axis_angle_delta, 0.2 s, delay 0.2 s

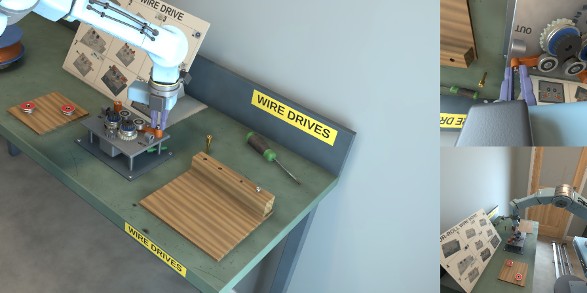R 680 -8 90, -1 0 -100, -40 92 0, 9. Base. Camera -2 -619 707, 68 44 -59, 62 -77 14

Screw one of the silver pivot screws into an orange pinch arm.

position: 0.1 -0.1 -0.2; rotation: -0.28 0.64 0.71 0.7; gripper: 2.4
